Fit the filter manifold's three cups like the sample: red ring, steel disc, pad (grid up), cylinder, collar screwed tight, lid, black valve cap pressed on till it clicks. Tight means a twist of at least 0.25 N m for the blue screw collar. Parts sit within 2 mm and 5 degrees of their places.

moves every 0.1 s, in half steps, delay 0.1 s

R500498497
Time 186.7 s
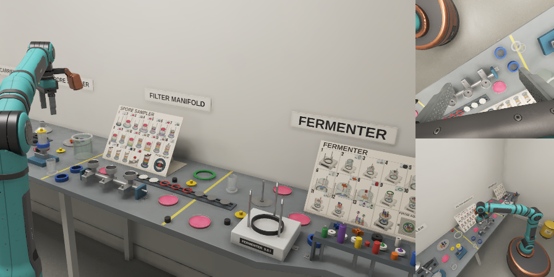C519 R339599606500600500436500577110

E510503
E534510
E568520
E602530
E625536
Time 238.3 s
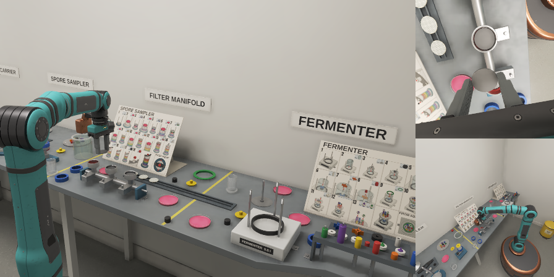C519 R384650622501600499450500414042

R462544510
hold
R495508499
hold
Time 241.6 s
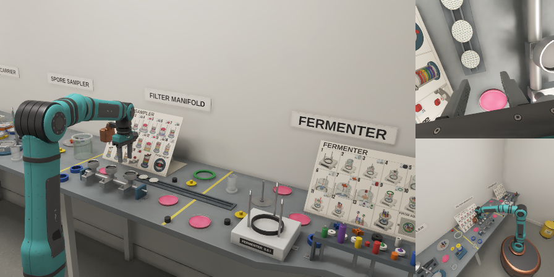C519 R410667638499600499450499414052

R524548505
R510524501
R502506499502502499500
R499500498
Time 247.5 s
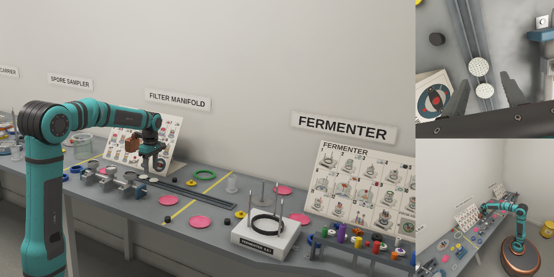C519 R439671623499600500450499413052

hold
R502506499
hold
hold
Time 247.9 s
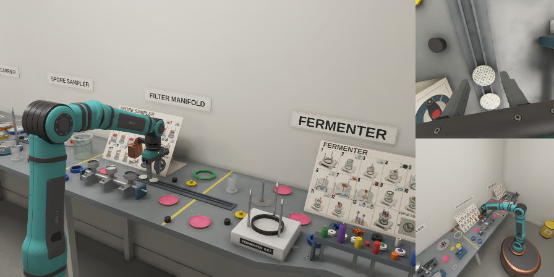C519 R443677624500600500450500413052

hold
R499508498
R498518501
R498528501
R498530501
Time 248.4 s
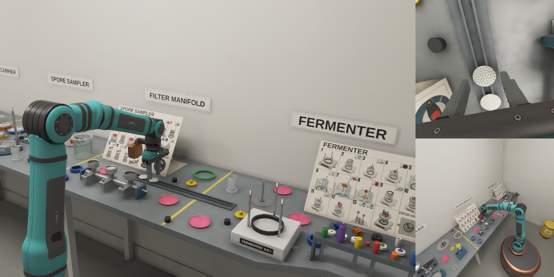C519 R443679625500600500450500413052

R499524498
R499512498500500500497
hold
R499498498500500500497
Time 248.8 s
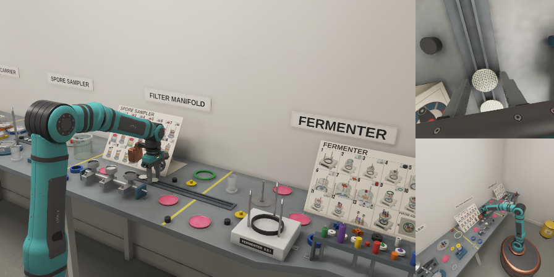C519 R443683625500600500450500413049

hold
R499498498500500500497
hold
R501496497502500499497
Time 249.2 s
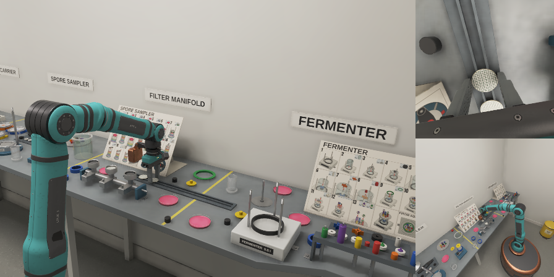C519 R443683625500600500450499413043

hold
R500492496
R497472495
R492444491
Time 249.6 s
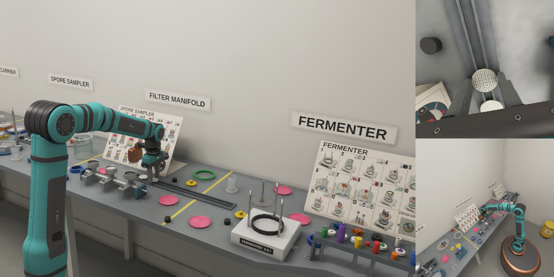C519 R443683625500600500450500413042

R480402472
R463370447
R443356420
R427362399
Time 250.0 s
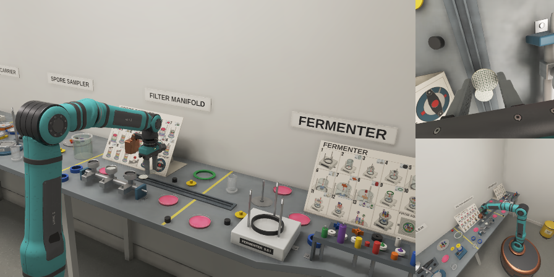C519 R439668620500600500451500413042

R417402386
R416446384
R431496406
R451528434
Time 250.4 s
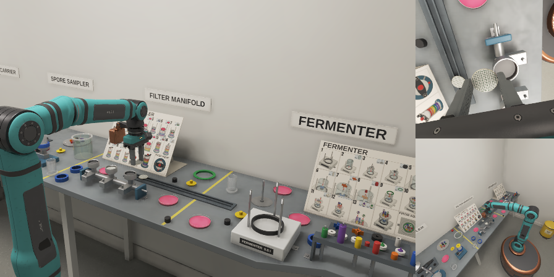C519 R428654605501600501451501413042

R473534465
hold
hold
hold
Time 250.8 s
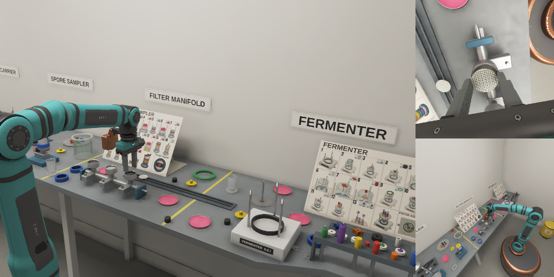C519 R422658597500600500450500413042

hold
R499506498
R499512498
R499520498
R499518498
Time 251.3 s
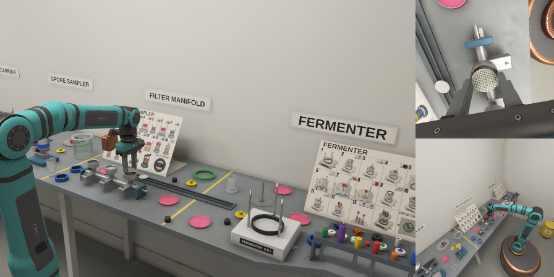C519 R422659597500600500450500413042

R499512498
R499506498500500500510
hold
hold
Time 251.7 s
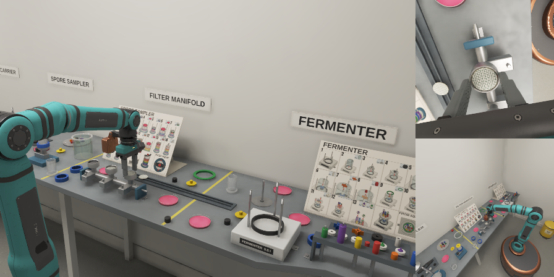C519 R422662597500600500450500413052

hold
R499494498
R499476503
R502456512
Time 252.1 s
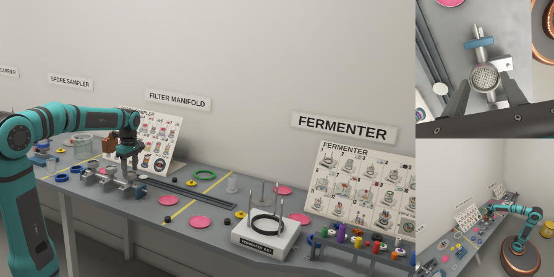C519 R422662597500600500450500413052

R510446547
R519454586
R527494625
R531540644
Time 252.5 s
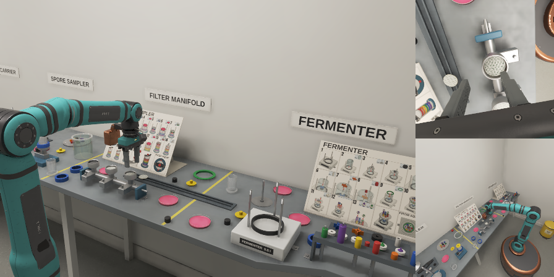C519 R424654605500600500451500413052

R531588641500502500500
R526616623
R520616588
R510596554
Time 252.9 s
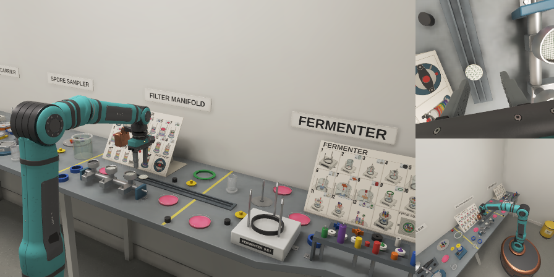C519 R428667627500600499450499414052

R505560525
hold
hold
hold
